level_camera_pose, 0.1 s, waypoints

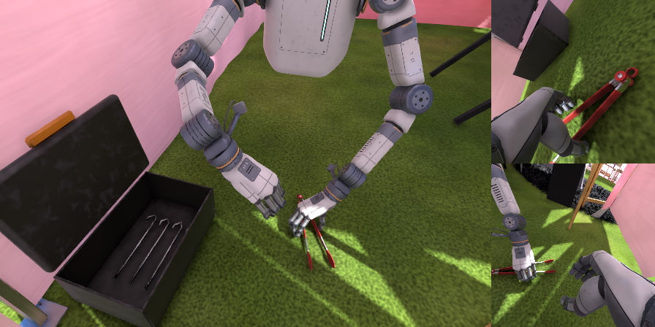R 45 481 419, 13 97 20, 86 -1 -51, 42, tips 15 19 124, 21 75 125, 4 75 125, -12 76 122, -27 78 109. L 206 745 522, 1 97 -26, 100 2 8, 70, tips 15 -4 124, 20 -89 125, 4 -88 125, -12 -89 122, -28 -89 109. Camera 760, 1 67 74, 100 -1 0
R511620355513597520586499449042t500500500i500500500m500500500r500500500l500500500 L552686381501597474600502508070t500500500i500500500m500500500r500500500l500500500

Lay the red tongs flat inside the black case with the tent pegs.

R511620355514597521586499448042 L552686381502597475600500509061t499496500i500505500m500503500r500503500l500503500
